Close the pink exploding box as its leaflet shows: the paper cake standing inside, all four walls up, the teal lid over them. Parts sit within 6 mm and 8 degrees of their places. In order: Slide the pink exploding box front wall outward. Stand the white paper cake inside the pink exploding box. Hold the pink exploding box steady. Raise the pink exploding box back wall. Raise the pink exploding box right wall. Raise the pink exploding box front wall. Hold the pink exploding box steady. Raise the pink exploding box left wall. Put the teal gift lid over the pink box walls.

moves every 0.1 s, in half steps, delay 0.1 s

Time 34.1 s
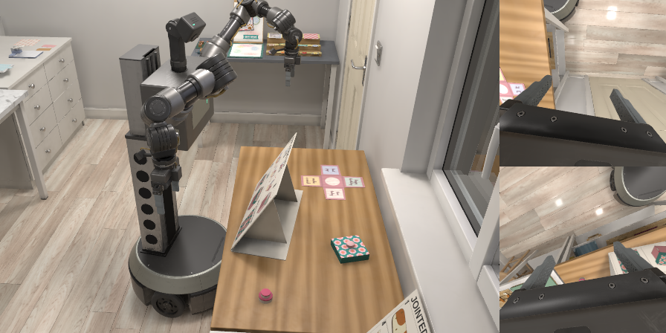C532 R440718542500600500524500597110e477634592 L550715778500600500524500597110e503634818

hold
R500496500 L500496500
R500486500e500486500 L500486500e500486500
R500472500e500470500 L500472500e500472500
R500456500e500458500 L498458501e500458500
R498446501e497452504 L498448501e497452499
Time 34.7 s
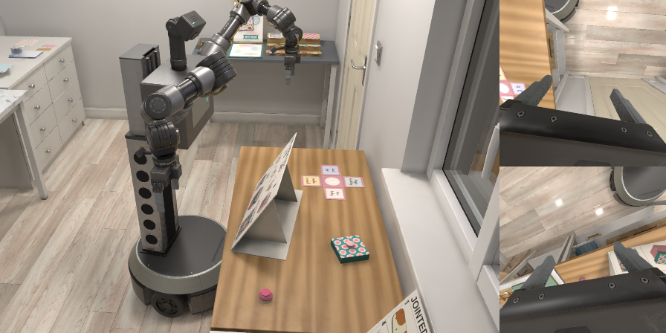C532 R440714542500600500524500597110e477629592 L550711778500600500524500597110e503629818

R500446500e497450504 L500446500e496450497
R500452500e498452501 L500450500e499452498
R500454500e500454500 L500452500e500454500
R500454500e500454500 L500454500e500454500
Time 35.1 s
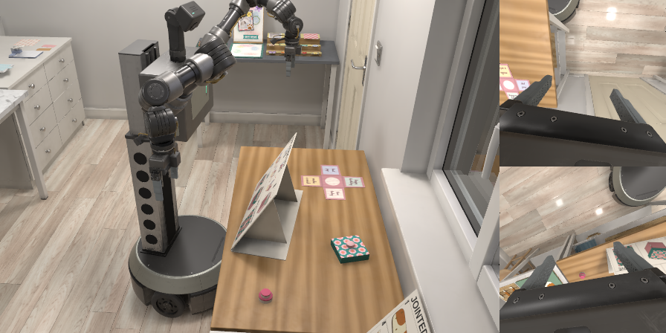C532 R440704542500600500524500597110e476619593 L550700778500600500524500597110e503620818

R500454500e500454500 L500454500e500454500
R500456500e499456498 L500456500e500454500
R498456501e500456500 L500454500e500456500
R498458501e500458500 L500458500e500458500
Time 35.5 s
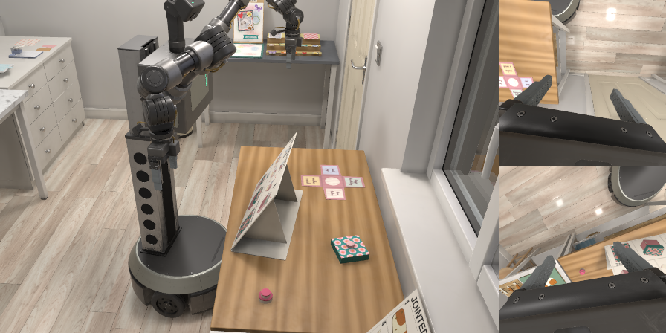C532 R440694542500600500524500597110e476610593 L550691778500600500524500597110e503611818

R500460500e500458500 L500460500e501458502
R500458500e502458499 L500458500e500458500
R500458500e501458497 L500460500e501458502
R500468500e503464494 L500470500e505462504
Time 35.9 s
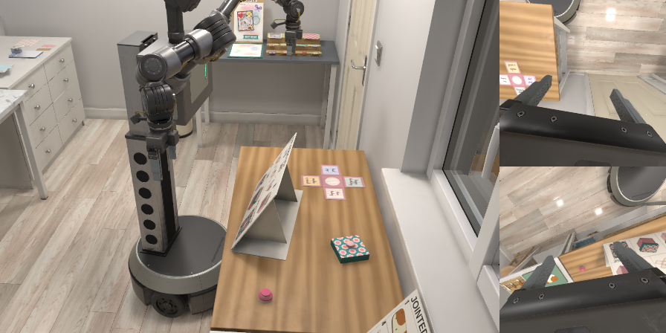C532 R440686542500600500524500597110e476602593 L550683778500600500524500597110e503602818

R500484500 L500484500
hold
L500500500
hold
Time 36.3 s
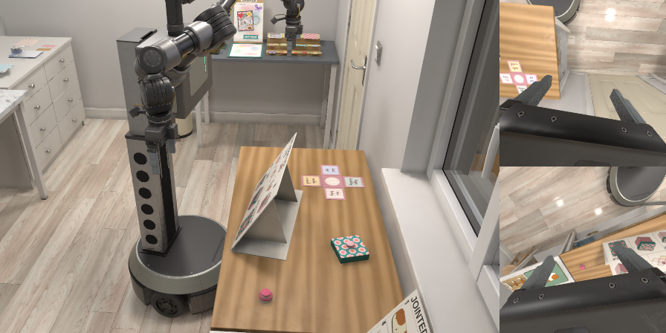C532 R440683542500600500524500597110e477599592 L550680778500600500524500597110e503599818

hold
hold
B500500503
B500500514
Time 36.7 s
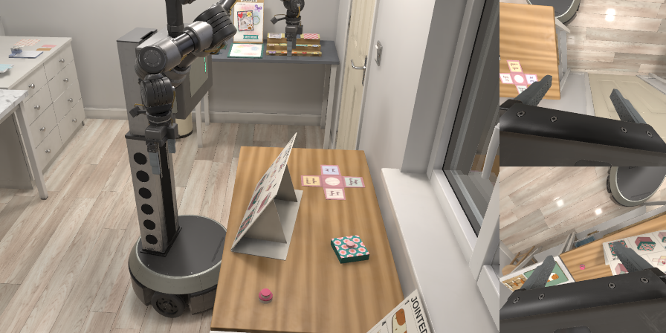C532 R440683543500600500524500597110e477599592 L550680778500600500524500597110e503599819

R500500500 B500500531
R504498503 L498500505 B500500547
B500500558
B500500565
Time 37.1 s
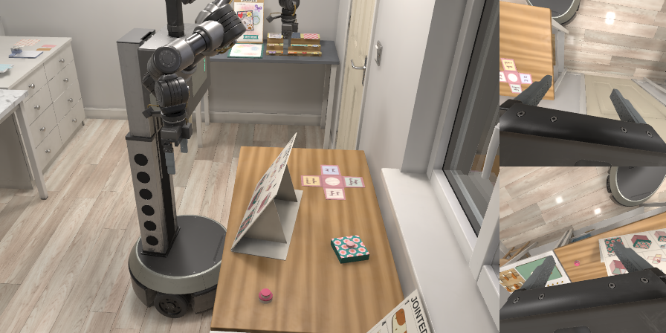C532 R457683545500600500514500599110e491599600 L542680791500600500514500599110e488599828

L499500503 B500500567
B500500561
R499502498 B500500550
B500500534
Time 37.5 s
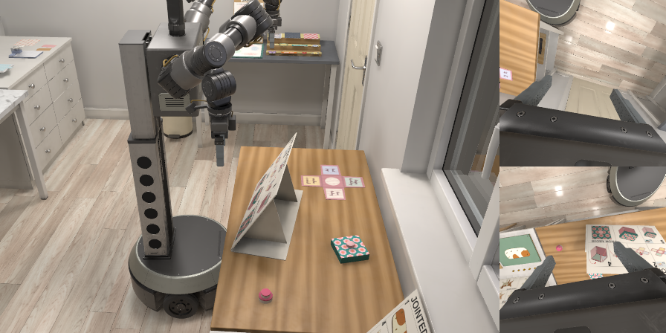C532 R487683556500600500495500600110e509599615 L524680813500600500495500600110e465600839

R497502496 L501500496 B500500517
hold
hold
L502498498
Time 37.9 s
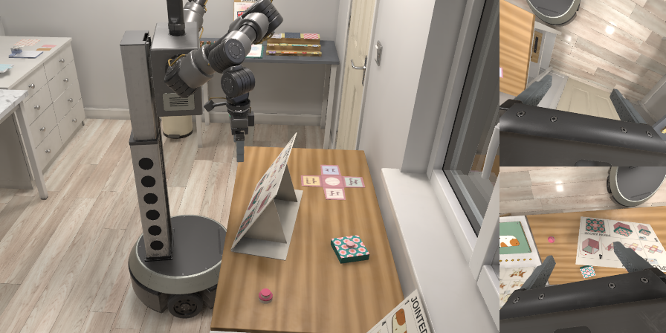C532 R494683559500600500490500600110e512599617 L519680817500600500490500600110e462600840

R498498500
L500500502
hold
hold
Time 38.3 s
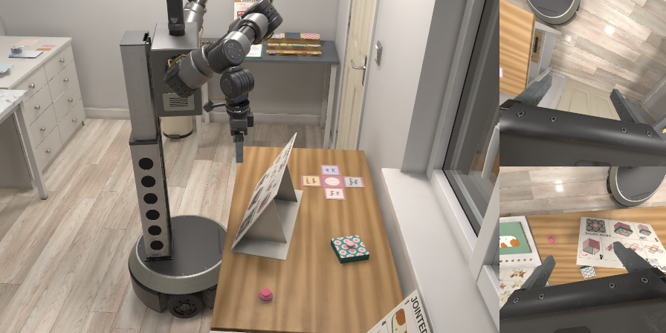C532 R493683558500600500490500600110e511599617 L520680817500600500491500600110e462599840

hold
E499505
E493525
E487551
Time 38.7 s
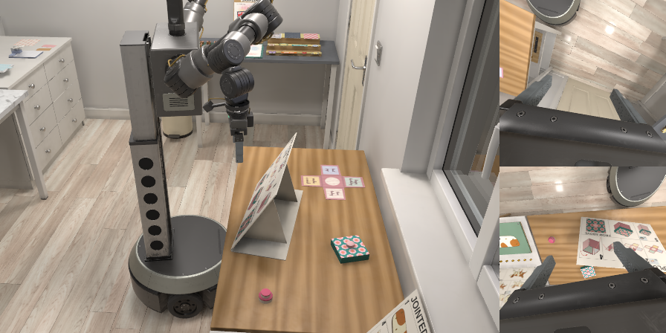C532 R493683558500600500490500600110e511599617 L520680817500600500491500600110e462599840

E482568
E484563
hold
hold
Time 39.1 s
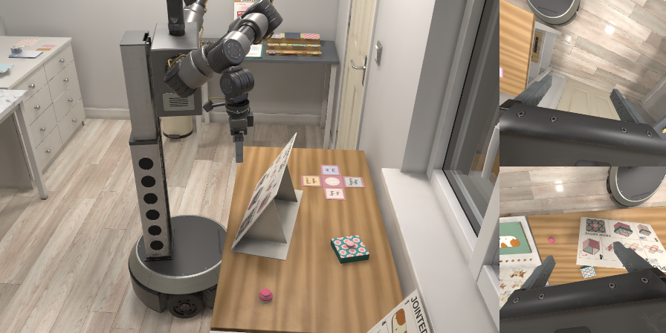C532 R493683558500600500490500600110e511599617 L520680817500600500491500600110e462599840

hold
hold
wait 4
R499500496498498500500
R497502488497494503500
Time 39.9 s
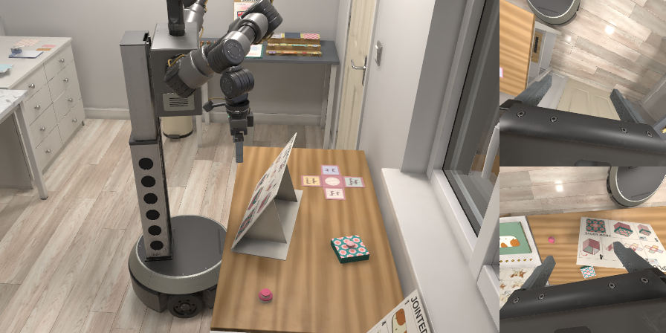C532 R493683558500600500490500600110e511599617 L520680817500600500491500600110e462599840

R494504477495486505500e500504492
R494506465493480506500e499504486
R491508453492474508500e500508484
R488508443488468511500e504514483
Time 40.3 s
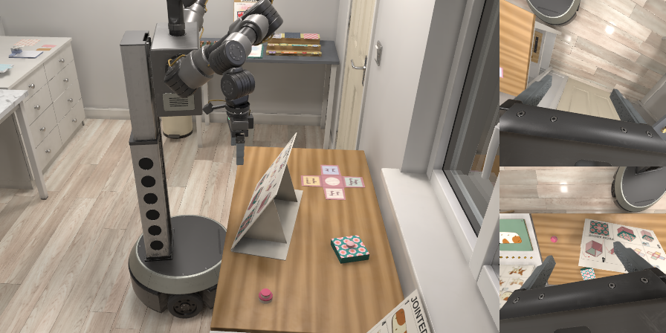C532 R492684553497600496480503598110e512601615 L520680817500600500491500600110e462599840

R488508433485462516500e504516481
R490508422484456518500e503516479
R490508414484450520500e504518474
R488506406483446525500e503522470
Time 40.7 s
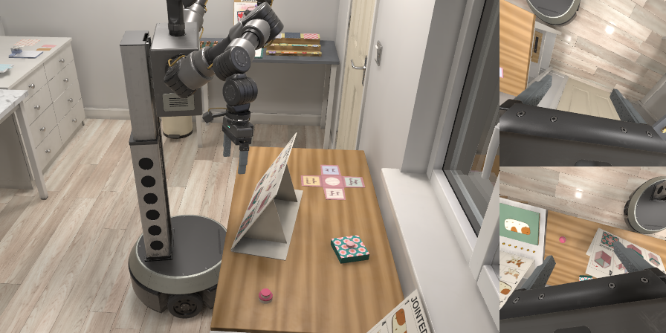C532 R490686539489598485454508588110e512604610 L520680817500600500491500600110e462599840

R490502398482442527500e503524470
R492498389481436531500e503528468
R497494384482432535500e502528467
R500490381481432542500e502530465
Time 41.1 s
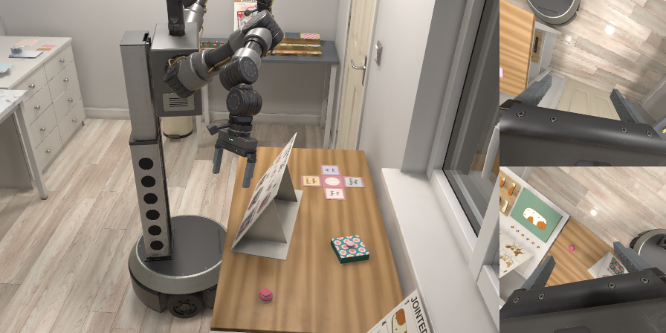C532 R488686519480592467421504561110e512609603 L520680817500600500491500600110e462600840

R502488380480432546500e502532465
R504482380481430548500e500534465
R508476381482430554500e497534462
R513470382481434558500e495534462
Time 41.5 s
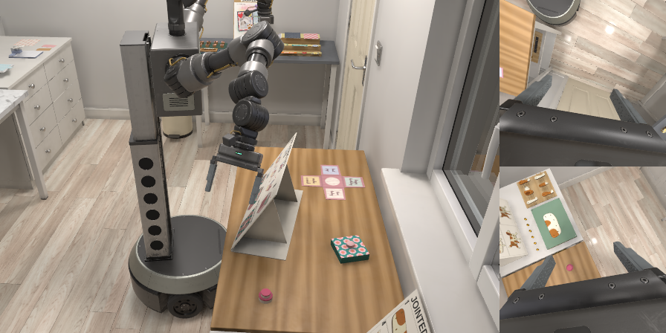C532 R489683495474580446404481519110e511615595 L520680817500600500491500600110e462599840

R514464386482438560500e495538462
R514460394482442562500e493538463
R515454400481444566500e492536465
R515450408481450566500e490534465
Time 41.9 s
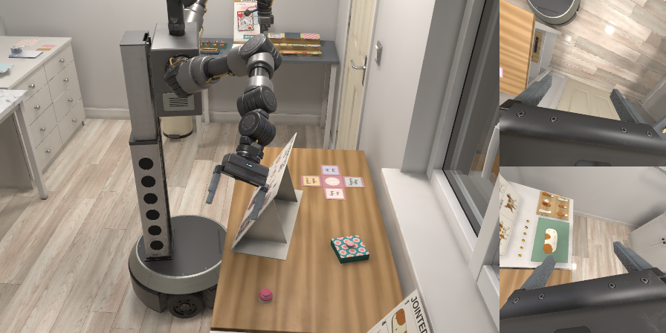C532 R491676473471561426419443485110e509622587 L520680817500600500491500600110e462599840

R513446419481458566500e488532466
R511444427481464568500e486532468
R509442436483470566500e486532468
R505442445482476564500e485530471
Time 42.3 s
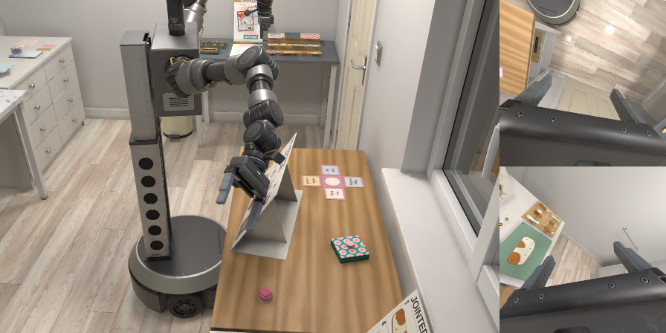C532 R494666457471538412460412475110e506628580 L520680817500600500491500600110e462599840

R501444454484482561500e485530473
R497444464485488559500e486528475
R495446470486492553500e486526477
R495450479487496548500e487522479
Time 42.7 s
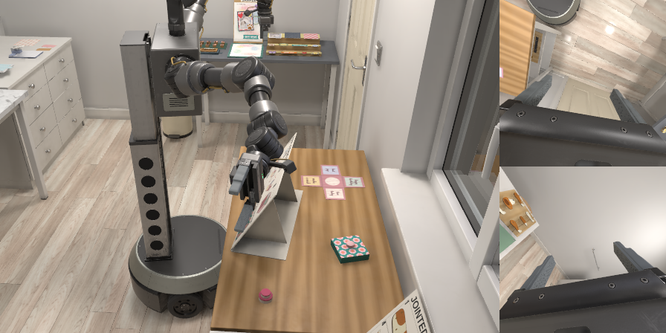C532 R494655448470516406502402482110e503634575 L520680817500600500491500600110e462599840

R492456483488498544500e487520480
R491458488489500540500e488516484
R490466492491502533500e490516486
R491470496494504526500e493514487
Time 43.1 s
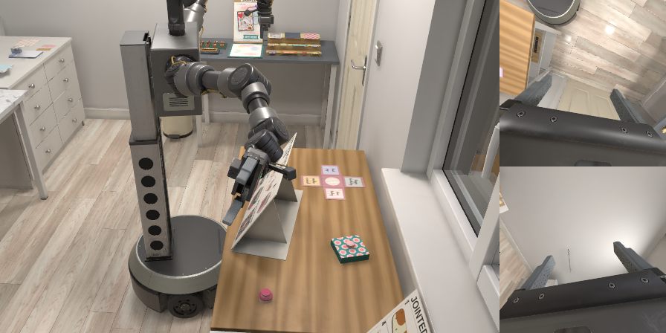C532 R493646445469500405531406490110e501637572 L520680817500600500491500600110e462599840

R491478498495504522500e493512489
R493484498495502515500e494508493
R496490499496502509500e495506495
R498494500
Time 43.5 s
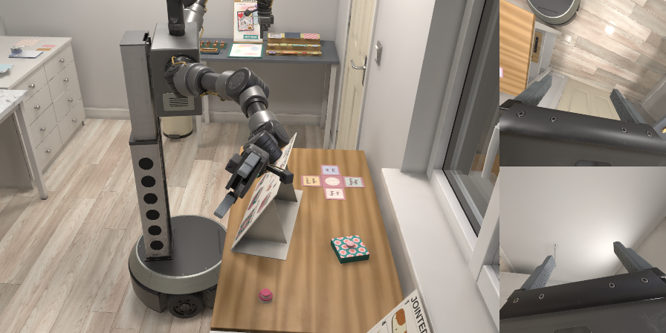C532 R491642444467492406544410492110e500639570 L520680817500600500491500600110e462599840

R500498500
hold
R500500500
hold
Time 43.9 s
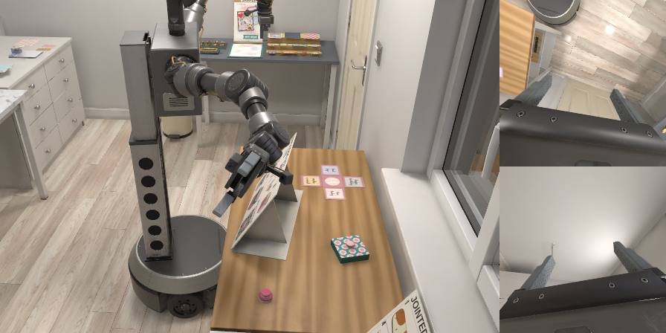C532 R491641444467491406544411492110e499639570 L520680817500600500491500600110e462599840

hold
R496494499499500502500
R489486497495500503500
R478474493489500505500
R471460491483500508500
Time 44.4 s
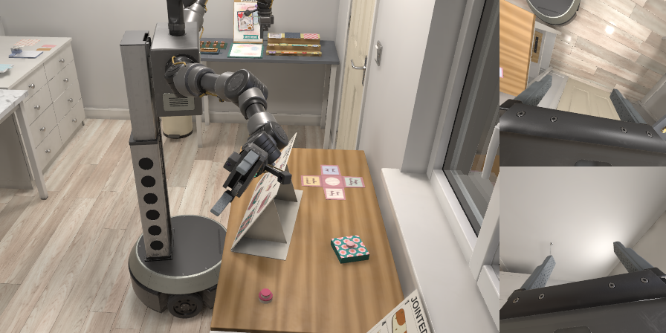C532 R489639444467487407546411496110e499640569 L520680817500600500491500600110e462599840

R465444490479498513500e491516490
R461432491475496516500e491520488
R462420495470494520500e486524485
R469408499466492522500e479524480
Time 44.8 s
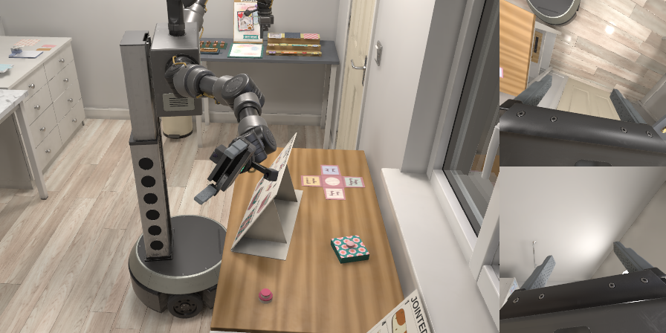C532 R482626442471469409555417511110e496643567 L520680817500600500491500600110e462600840

R478398503466490529500e474524477
R492394508465486533500e470530476
R510392516466480539500e470530476
R530396522470476544500e466524477
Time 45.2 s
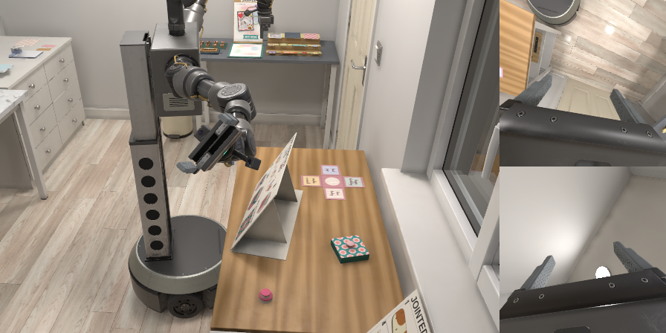C532 R480606443489444418569436534110e491648562 L520680817500600500491500600110e462599840

R552406527475472549500e464524478
R571422530480470552500e459524477
R588444532487470557500e462522480
R603470533495470563500e458520479
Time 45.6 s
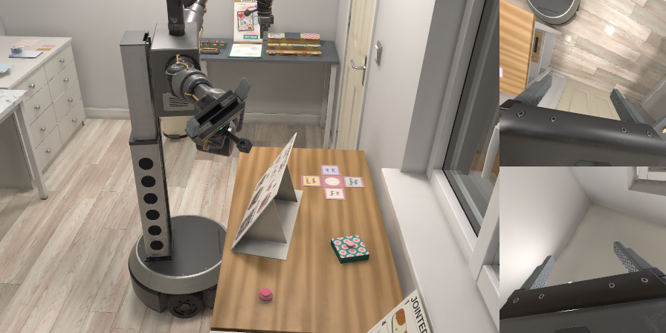C532 R493590448526436427577468555110e484652558 L520680817500600500491500600110e462599840

R612500531503472565500e456516480
R613530524512476567500e457512482
R608558519520480567500e459508483
R595588512527488568500e455506484
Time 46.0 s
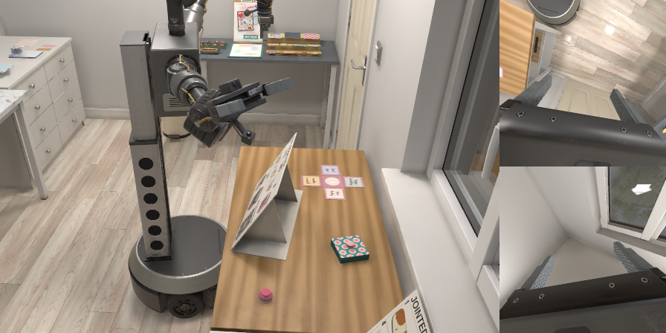C532 R515594453561461431574498567110e476655555 L520680817500600500491500600110e462600840

R575608505530496567500e457504486
R553626498534506566500e462502488
R527634492536514563500e463500492
R501636487532522558500e467498490
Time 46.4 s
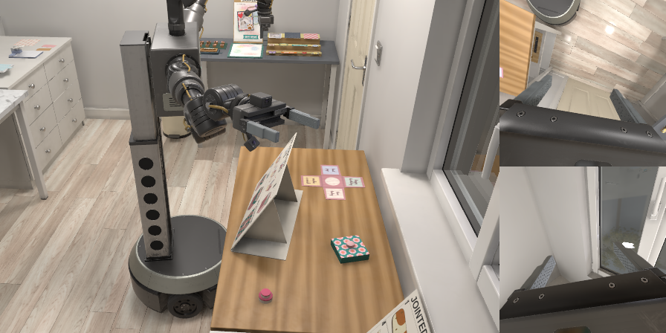C532 R526617453567507426573516567110e468656552 L520680817500600500491500600110e462599840

R478630485530528555500e468496493
R459622483524532550500e471498492
R442608483521534544500e476496493
R433594485516536541500e478496495
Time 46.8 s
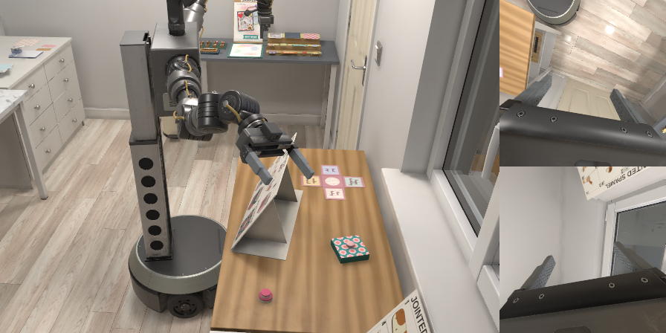C532 R519642449541540418578531554110e462655551 L520680817500600500491500600110e462600840

R429576486511536536500
R429562488508534533500
R434548491505530528500
R443538493503524522500
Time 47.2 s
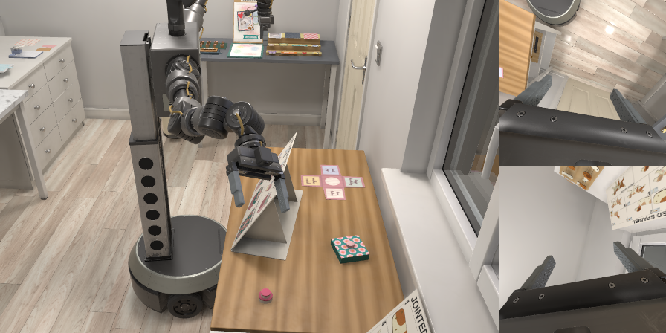C532 R506655447511551414580546538110e459654550 L520680817500600500491500600110e462599840

R452526495500520516500
R464516496501516512500
R477508499500510508500
R492506500
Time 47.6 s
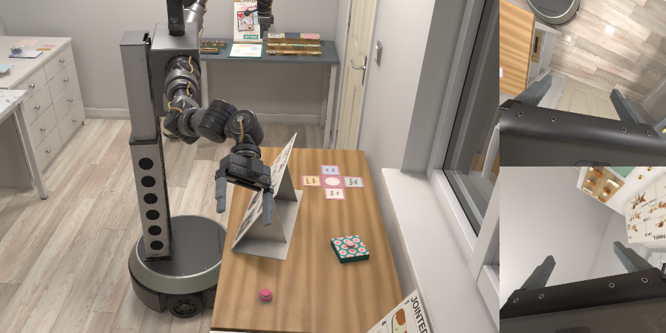C532 R498659446497551414579554529110e457654550 L519680817500600500491500600110e462599840

hold
hold
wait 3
L500498498498502499500
L499494496493502496500
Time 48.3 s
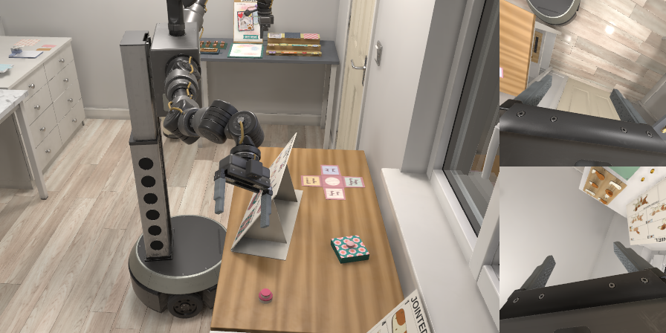C532 R498659446497551414579554529110e457654550 L520680817500600500491500600110e462600840

L498490492490504494500
L496486493490504492500
L496482491487506491500e474520527
L495480487483506490500e469528534
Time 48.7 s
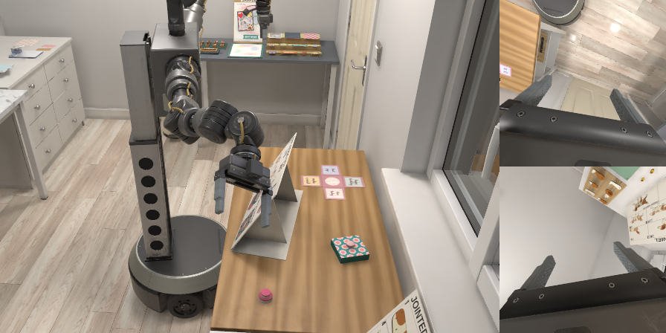C532 R498659446497551414579554529110e457654550 L519678815504600494493507600110e457602844

L495476487480508486500e466532537
L494472485480510484500e460536538
L492468485479512480500e456542539
L490464484476512479500e452550540
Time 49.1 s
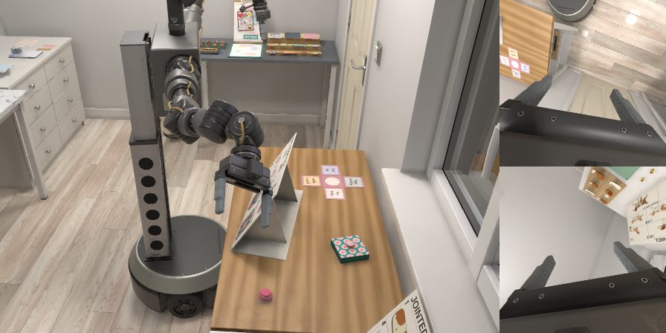C532 R498659446497551414579554529110e457654550 L518673812513597480501520598110e449609851

L488458484475512475500e449558543
L484452485473514474500e449566543
L480448486472516470500e448572541
L476446487474518467500e448582539
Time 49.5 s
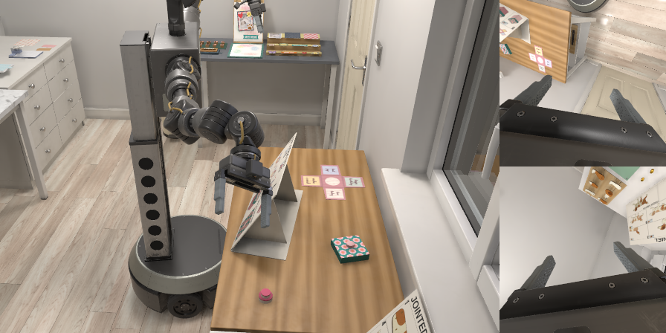C532 R498659446497551414579554529110e457654550 L515664809527589462514535592110e439622860

L473444490473518463500
L470442493472516459500
L464440496473516457500
L459442500475518455500
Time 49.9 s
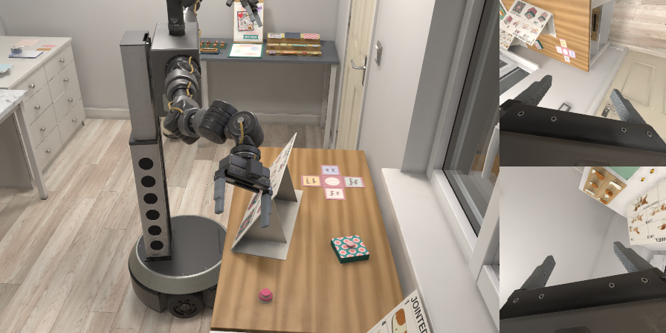C532 R498659446497551414579554529110e457654550 L510652807543570443535545582110e429641866

L455446503474518453500
L454456505474516451500
L460476505476516452500
L477506497480516460500e513638487
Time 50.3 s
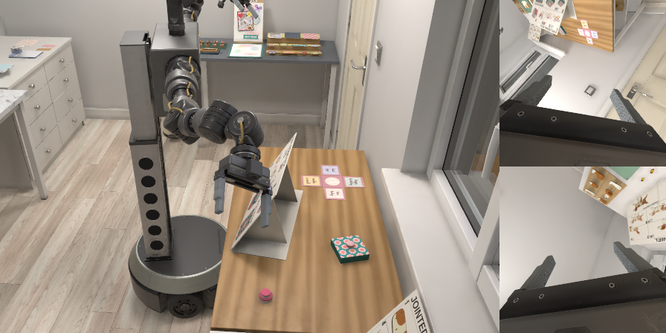C532 R498659446497551414579554529110e457654550 L501643808554543428559542569110e426667868

L506538480483520471500e535620481
R500500500 L529560460490522484500e553596479
L543570447496524493500e561572479
L542570434500524498500e565552480
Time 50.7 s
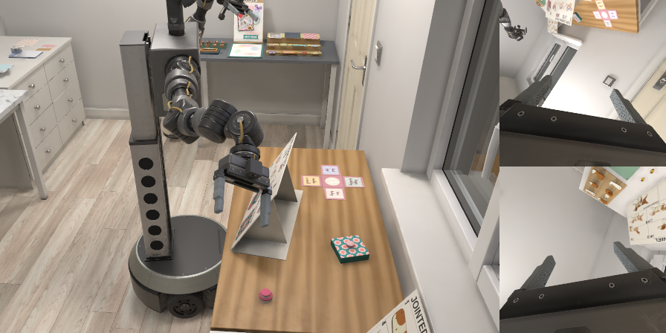C532 R498659446497551414579554529110e457654550 L503650803550525417575536556110e435688864

L538568425502526500500e569542479
L532564418504528499500e571534479
L526560411505528497500e574528476
L520558405507530494500e578522473
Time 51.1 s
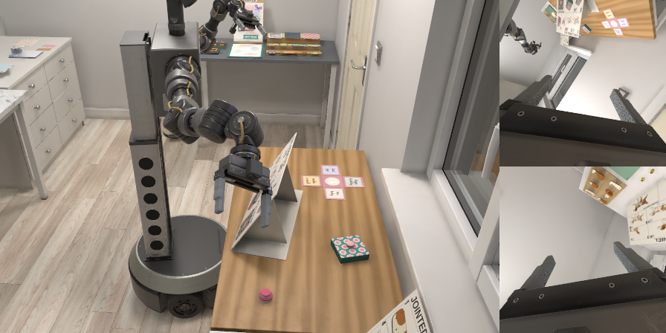C532 R498659446497551414579554529110e457654550 L510664788534526410584534541110e449695859

L513554400509532494500e579516471
L504552398511534493500
L496550398512534491500e582504466
L489548402514536490500e580496466
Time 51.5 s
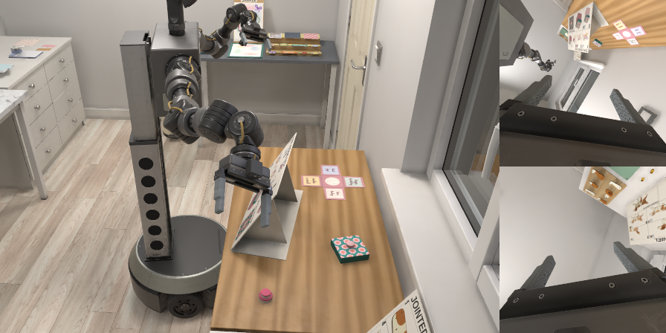C532 R498659446497551414579554529110e457654550 L512674768514531406593528523110e465698853

L481548406516536490500e580490464
L475548411518536489500e577484463
L470550417518536488500e572478464
L466550426520534487500e568472465
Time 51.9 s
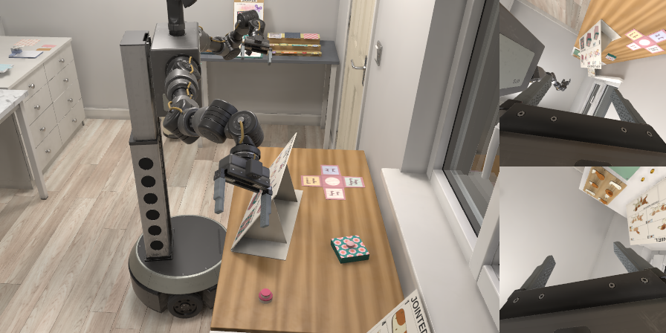C532 R498659446497551414579554529110e457653550 L508684749493541409598519501110e481695845

L462550437520534489500e565470464
L463548447520532489500e561466465
L463550456520532489500e557466464
L462550464520530487500e553462465
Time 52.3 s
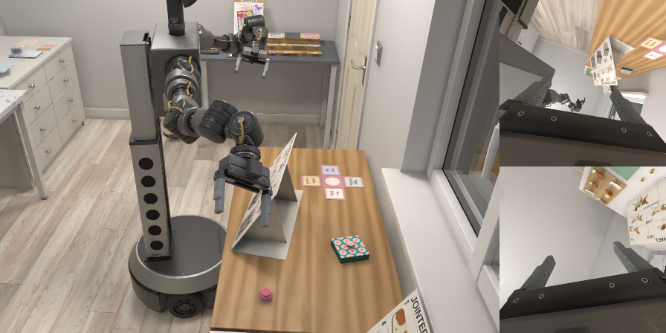C532 R498659446497551414579554529110e457654550 L501694736476553419597513480110e494689838

L462548472520530487500e547462466
L467546481520528489500e543462467
L469544489518526489500e540460468
L472542494518524489500e534464471
